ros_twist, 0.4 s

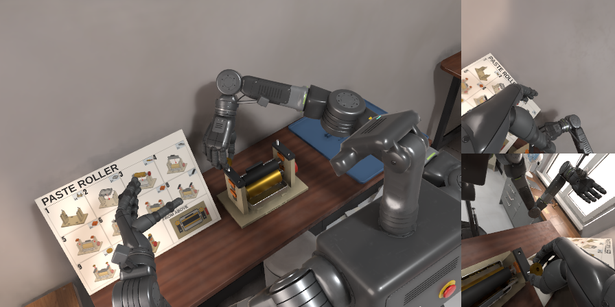R 502 127 186, 0 -1 -100, -55 83 0, 21, tips 15 27 124, 21 62 125, 4 63 126, -12 57 122, -27 58 109. L 355 368 360, 47 -88 7, -88 -47 -3, 96, tips 15 12 123, 21 -106 124, 4 -106 125, -13 -107 122, -28 -104 102. Base. Camera -253 456 1002, 66 -30 -69, -51 -85 -11

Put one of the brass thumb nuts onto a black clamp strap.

right_twist: {linear: {x: 0.000, y: 0.000, z: -0.002}, angular: {x: 0.00, y: 0.00, z: 0.00}}
right_gripper: {position: 0.006}
right_thumb: {thumb_x: 0.000, thumb_y: 0.000, thumb_z: 0.000}
right_index: {index_x: 0.000, index_y: 0.000, index_z: 0.000}
right_middle: {middle_x: 0.000, middle_y: 0.000, middle_z: 0.000}
right_ring: {ring_x: 0.000, ring_y: 0.000, ring_z: 0.000}
right_little: {little_x: 0.000, little_y: 0.000, little_z: 0.000}
left_twist: {linear: {x: 0.001, y: -0.003, z: 0.000}, angular: {x: 0.00, y: 0.00, z: 0.00}}
left_gripper: {position: 0.096}
left_thumb: {thumb_x: 0.000, thumb_y: 0.000, thumb_z: 0.000}
left_index: {index_x: 0.000, index_y: 0.000, index_z: 0.000}
left_middle: {middle_x: 0.000, middle_y: 0.000, middle_z: 0.000}
left_ring: {ring_x: 0.000, ring_y: 0.000, ring_z: 0.000}
left_little: {little_x: 0.000, little_y: 0.000, little_z: 0.000}
cmd_vel: {linear: {x: 0.000, y: 0.000}, angular: {z: 0.000}}
